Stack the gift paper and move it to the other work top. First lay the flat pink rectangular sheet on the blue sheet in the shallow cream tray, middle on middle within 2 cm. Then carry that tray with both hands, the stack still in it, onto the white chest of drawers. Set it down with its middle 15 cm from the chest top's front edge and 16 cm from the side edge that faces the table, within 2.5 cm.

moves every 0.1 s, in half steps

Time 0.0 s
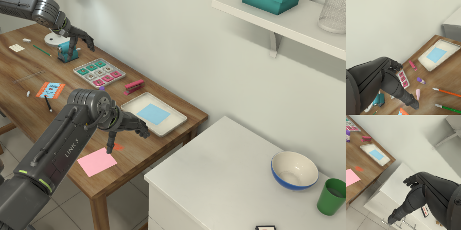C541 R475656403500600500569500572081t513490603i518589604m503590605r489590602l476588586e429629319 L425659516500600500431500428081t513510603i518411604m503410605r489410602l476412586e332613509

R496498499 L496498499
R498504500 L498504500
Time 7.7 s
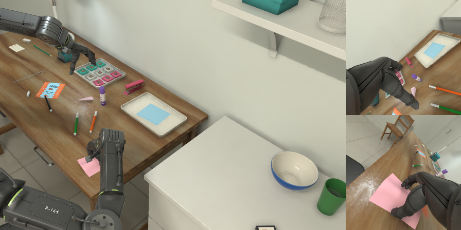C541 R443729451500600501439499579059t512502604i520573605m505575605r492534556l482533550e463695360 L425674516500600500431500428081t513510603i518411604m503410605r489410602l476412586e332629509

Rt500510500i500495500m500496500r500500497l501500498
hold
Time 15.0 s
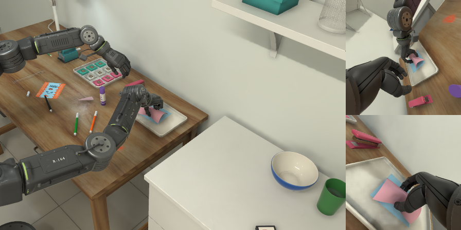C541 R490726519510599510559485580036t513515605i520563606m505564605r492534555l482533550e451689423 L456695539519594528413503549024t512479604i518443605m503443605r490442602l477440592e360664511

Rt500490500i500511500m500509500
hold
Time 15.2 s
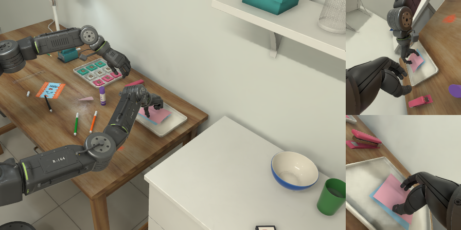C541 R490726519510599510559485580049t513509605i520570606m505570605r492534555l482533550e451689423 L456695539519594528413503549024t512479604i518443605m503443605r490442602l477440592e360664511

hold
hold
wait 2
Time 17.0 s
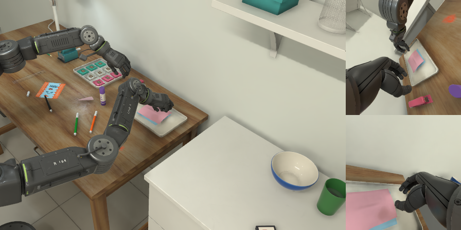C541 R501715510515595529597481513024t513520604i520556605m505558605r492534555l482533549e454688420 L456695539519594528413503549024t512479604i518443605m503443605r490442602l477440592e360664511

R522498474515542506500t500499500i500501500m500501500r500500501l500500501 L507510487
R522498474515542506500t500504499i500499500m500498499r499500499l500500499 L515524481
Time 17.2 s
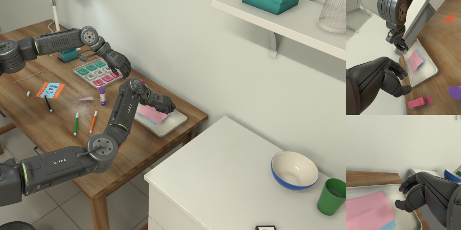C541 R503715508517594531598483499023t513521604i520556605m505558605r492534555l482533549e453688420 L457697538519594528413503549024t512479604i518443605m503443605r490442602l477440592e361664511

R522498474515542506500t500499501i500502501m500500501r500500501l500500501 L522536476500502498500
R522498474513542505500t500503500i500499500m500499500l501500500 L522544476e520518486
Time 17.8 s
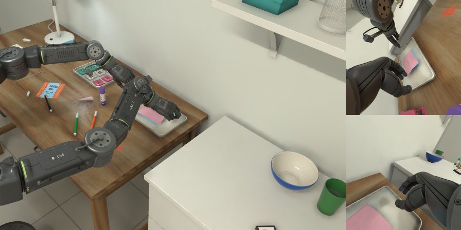C541 R510716502525590536591491459023t513522604i520557605m505558605r492534556l482533550e452684423 L461710534520594528413504549024t512479604i518443605m503443605r490442602l477440592e364669509

R520506478513538505500e485470521 L499550496502500500500
R515508481509532504500e480486524 L497540497
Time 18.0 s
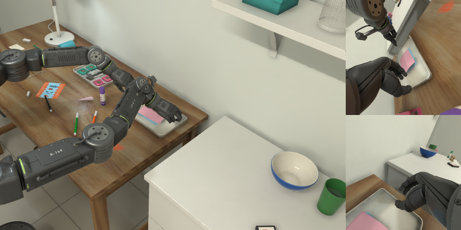C541 R512717500528589537585495448023t513521604i520558605m505557606r492534556l482533550e452681424 L461715534520594529413503549024t512479604i518443605m503443605r490442602l477440592e364672509

R510514486507522504500e484498525 L497524497
R502518490504514501500m500500499e486506515
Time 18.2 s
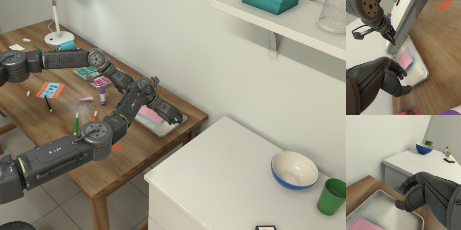C541 R513718499529588537581497442024t513521604i520558605m505557606r492534556l482533550e450680426 L461717534520594529413503549024t512479604i518443605m503443605r490442602l477440592e364673510

R499516494
hold
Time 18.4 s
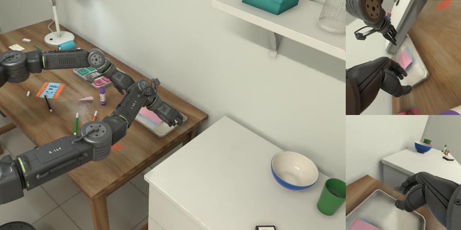C541 R513720498530588536580497441024t513521604i520558605m505557605r492534556l482533550e450681426 L461717534520594529413503549024t512479604i518443605m503443605r490442602l477440592e364673510

hold
R497498497500500500500
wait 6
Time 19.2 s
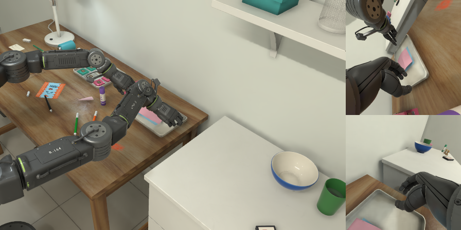C541 R513720498530588536580497441024t513521604i520558605m505557605r492534556l482533550e450681426 L461717534520594529413503549024t512479604i518443605m503443605r490442602l477440592e364673510

R497518497 L496514499
R497536497 L498530500498500500500
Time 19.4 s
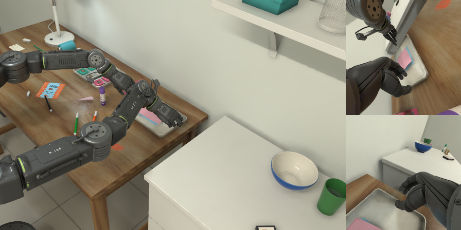C541 R513721498530588536580497441024t513521604i520558605m505557605r492534556l482533550e450681426 L461718534520594529413503549024t512479604i518443605m503443605r490442602l477440592e364674510

R496544499 L498544500
R496536499 L498544500
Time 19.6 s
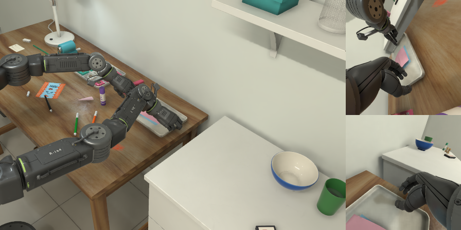C541 R513726499530588536580497441024t513521604i520558605m505557605r492534556l482533550e449684427 L462723534520594528413504549024t512479604i518443605m503443605r490442602l477440592e364676509

R497520497 L497538497
R497508495 L497526497
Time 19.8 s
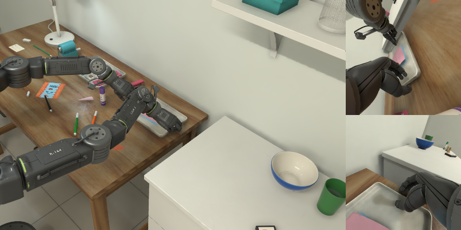C541 R513728499530588536580497441024t513521604i520558605m505557605r492534556l482533550e449685427 L462726534520594528413504549024t512479604i518443605m503443605r490442602l477440592e364678509

R497502495 L497516497
hold
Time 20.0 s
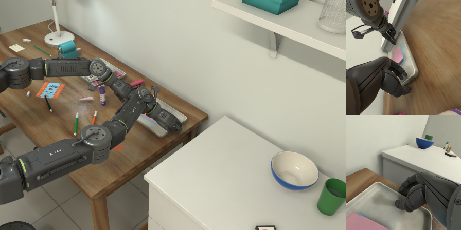C541 R513728498530588536580497441024t513521604i520558605m505557605r492534556l482533550e449685427 L462728534520594528413504549024t512479604i518443605m503443605r490442602l477440592e365680509

R499500498
hold
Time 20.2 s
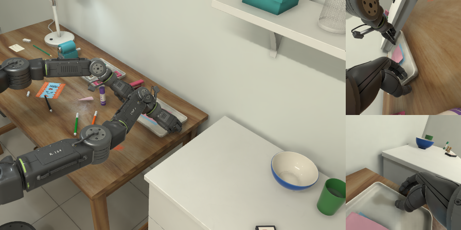C541 R513728498530588536580497441024t513521604i520558605m505557605r492534556l482533550e449685427 L462728534520594528413504549024t512479604i518443605m503443605r490442602l477440592e365680509

Rt500504500i500495500m500496500 Lt500495500i500505500m500505500r500505500l500505500
hold
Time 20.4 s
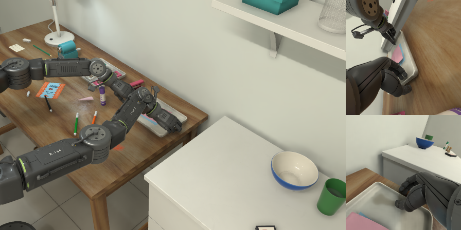C541 R513728499530588536580497441020t513522604i520556605m505556605r492534556l482533550e449685427 L462728534520594528413504549020t512477604i518445605m503445605r490444602l477442592e365680509

R497500497i500495500m500496500 Li500505500m500505500r500505500l500505500
Rt500504500i500495500m500496500 Lt500496500i500505500m500505500r500505500l500505500
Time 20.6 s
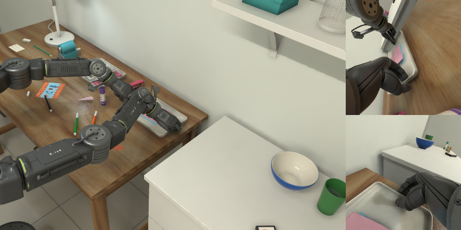C541 R513728499530588536580497441016t513525604i520553605m505553605r492534556l482533550e449685427 L462728534520594528413504549014t513474604i518448605m503448605r490447602l477445592e365680509

Ri500495500m500496500 Lt500497500i500505500m500505500r500505500l500506500
Rt499503500i500495500m500496500 Lt500497500i500505500m500505500r500505500l500506500
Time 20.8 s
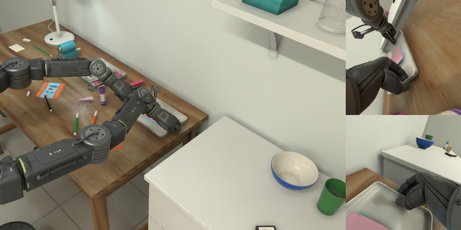C541 R513728499530588536580497441011t514526604i520550606m505551605r492534556l482533550e449685427 L462728534520594528413504549009t513472604i518451606m503450606r490450602l477449592e365680509

Rt499504500i500494500m500496500 Lt500496500i500506500m500501500r500505500l500506500
Rt499504500i500500499m500496500 Lt500496500i500506500r500505500l500506500
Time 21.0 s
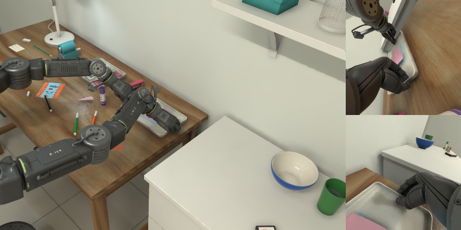C541 R513728498530588536580497440007t514528604i520548606m505548605r492534556l482533550e449685427 L462728534520594528413504549005t513471604i518454606m503451606r490453602l476452592e365680509

Rt499504500i500501499m500496500 Lt500496500i500506499r500505500l500505500
Rt499504500m500496500 Lt500496500i500504499m500499500
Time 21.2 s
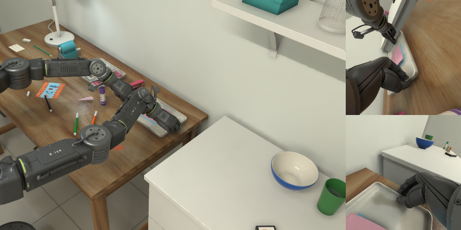C541 R513728498530588536580497441005t514530604i520549605m505546605r492534556l482533550e449685427 L462728534520594528413504549003t513469604i518456606m503451605r490456602l476455592e365680509

Rt499504500m500495500 Lt500496500i500502499
Rt499505500m500501500 Lt501494498i499505498m500502499r500503500l501502500
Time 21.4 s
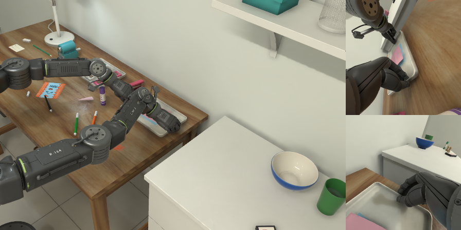C541 R513728498530588536580497441002t513532605i520549605m505545606r492534556l482533550e449685427 L462728534520594528413504549002t513468605i518456606m503450605r490457602l476456592e365680509

Rt499505500 Lt502481491i499512495m500506497
Rt500506498i499498500m500496498r500500499 Lt504471483i498519491m500509496
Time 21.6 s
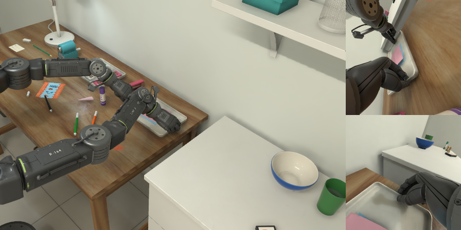C541 R513728499530588536580497441002t513534605i520549605m505547606r492534556l482533550e449685427 L461728534520594528413504549000t513466604i519456606m503452605r489459603l477457592e365680509

Rt501518491i498492497m499488494r500500498l500500498 Lt505470482i498520490m501509496
Rt503528483i497486494m498482490r500500497 Lt503477488i497517492m501507497l500501500
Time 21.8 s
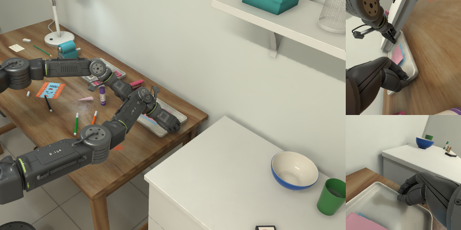C541 R513728499530588536580497441000t513536604i519548605m505545605r492534554l482533549e449685427 L461728534520594528413504549000t512465603i518457606m504453604r490460602l477458592e365680509

Rt503527484l501500498 Lt503480490i498515493m501506498
Rt502520490i499491497m499487493r500500498l501501498
Rr500500498 Lt504479490
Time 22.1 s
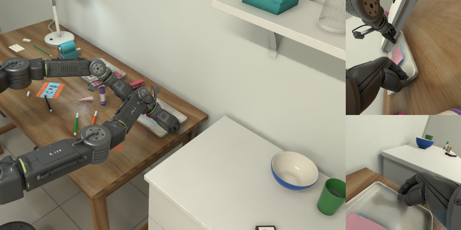C541 R513728498530588536580497441000t514536604i519547604m506545605r492534552l483533547e449685427 L462728534520594528413504549000t512466603i518457606m504453605r490460602l477458592e365680509

Rr500500498l500500498
Rr500500498l500500498
hold
Ri498492496r500500498l500500498
hold
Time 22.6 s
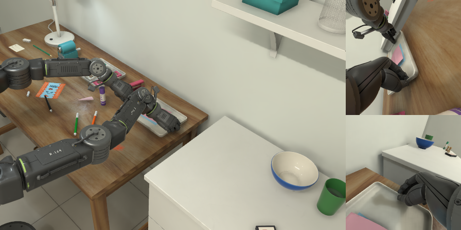C541 R513728498530588536580497441000t514536604i520547604m506545605r492534550l482533545e449685427 L462728534520594528413504549000t512466604i518457606m504453605r490460602l477459592e365680509

hold
Rr500501498l500501499
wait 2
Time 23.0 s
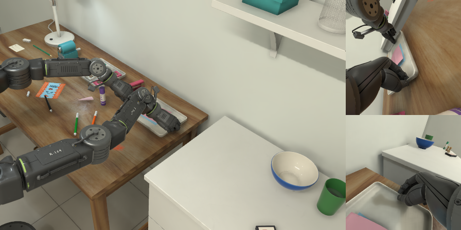C541 R513728498530588536580497441000t514536604i519547604m506545605r492534548l482534543e449685427 L462728534520594528413504549000t512466604i518457606m504453605r490460602l477459592e365680509

R497476497 L497478497
R497456497t501520490m498487493r499501499l500501499 L497458497
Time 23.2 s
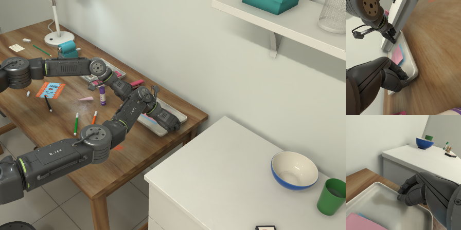C541 R513726499530588536580497441000t514536604i519547604m506545605r492535548l482534543e449685427 L462726534520594528413504549000t512466604i518457606m504453605r490460602l477459592e364679509

R497438497 L497440497
R497438497e501464502 L497438497
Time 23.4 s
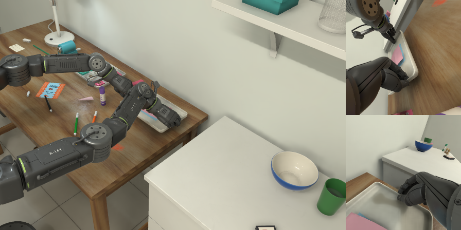C541 R513721498530588536580497441000t514535604i519547604m506545605r491535547l482535543e450683426 L462721534520594528413504549000t512466604i518457606m504453605r490460602l477459592e364677509

R497456497t501522489m498486493r500501500e499470504 L497456497
Rt502525486i498490495m498485491 L497478497
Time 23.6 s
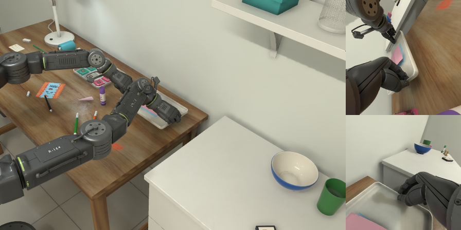C541 R513717498530588536580497441000t514536604i519547604m506545605r491536547l482535543e450679426 L461717534520594528413504549000t512466604i518457606m504453605r490460602l477459592e364674509

Rt503528484i498488495m498483490
R499498498t503529482
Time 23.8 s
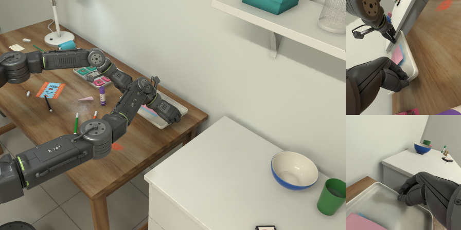C541 R513717498530588536580497441000t513536604i519546604m505544605r492536547l482535543e450679426 L462717534520594528413504549000t512466604i518457606m504453605r490460602l477459592e364674509

hold
Ri498488494
R497488493 L497488493
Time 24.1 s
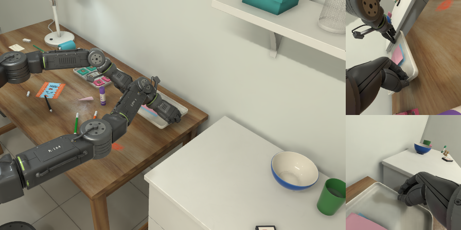C541 R513717498530588536580497441000t513536603i519547604m505545605r492536547l482535543e450679426 L462717534520594528413504549000t512466604i518457606m504453605r490460602l477459592e364674509

R501472486 L501474486
R507460471 L505460470t505479490m500506497
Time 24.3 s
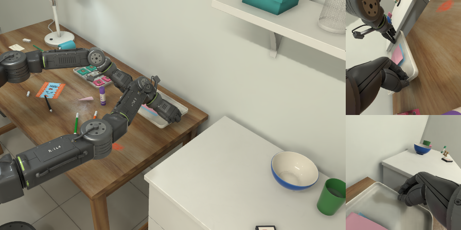C541 R513715498530588536580497441000t513536603i519547604m505545605r492536547l482535543e451678425 L462715533520594528413504549000t512466604i518457606m504453605r490460602l477459592e364673509

R513454452e531442456 L512456449500498500500
R520462433501498502500e540438435 L517462428502496500500
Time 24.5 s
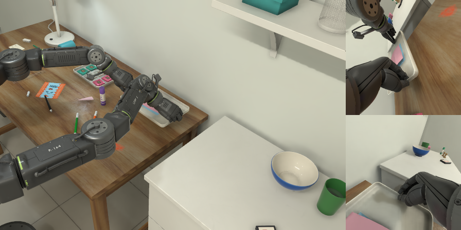C541 R514711494531588536580497441000t513536603i519547604m505545605r492536547l482535543e454673421 L463711529520594528413504549000t513466604i518457606m504453605r490460602l477459592e364670509

R527474418501496502500e542446419 L523474411500494500500e514466485
R532486407500494502500e537454412 L526486399500494500500e517470481
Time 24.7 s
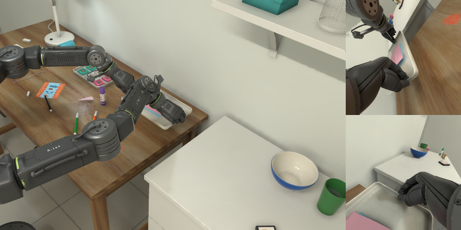C541 R517709487530588537581497442000t513536603i519547604m505545605r492536547l482535543e458667413 L465708522519594529412504547000t513466604i518457606m504453605r490460602l477459592e364667509

R535494403500494502500t503528484m499482489e531456413 L527494393500494500500t505477488i498516492e525474473
R535498402500494502500e525468413 L528498391500494500500t505476488i498517492m500506497e532478469
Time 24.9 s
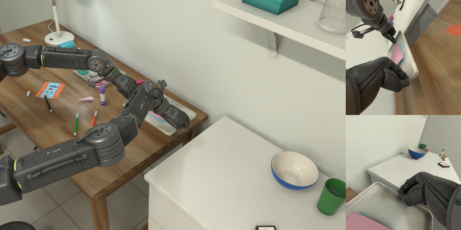C541 R520708479529588538582497443000t513536603i519547604m505545605r492536547l482535543e461663404 L468708512519594529411503546000t513466604i518457605m504453605r490460602l477459592e366664507

R535498403500494502500e523484413 L528498391500494500500t506474486i498518491e534478461
R533498403500494502500e520496414 L528498391498494500500t506473485m500507497
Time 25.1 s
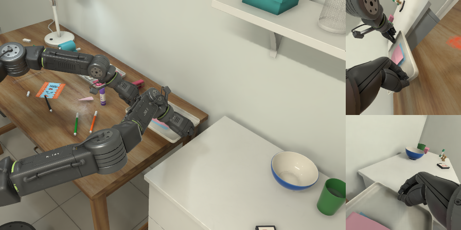C541 R524708470528588538583497445000t513536603i519546604m505544605r492536547l482535543e464661396 L471708503518594530410503544000t513466604i518457606m504453604r490460602l477459592e369662503

R533496403500494500500e514502413 L528498391498494500500e539496456
R533498403500494500500e510504416 L528498391500494500500e542516454
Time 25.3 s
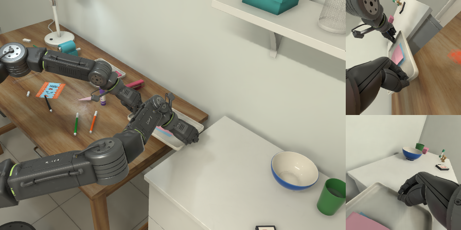C541 R527709461527588539584498447000t513536603i519546604m505544605r492536547l482535543e465660387 L474708493517594530409503542000t513466604i518457605m503453605r490460602l477459592e372660499

R535496405500494500500 L528500391500494500500e542532452
R534498407500494500500 L527500395500494500500t506472484i498519490m500508496e543538448
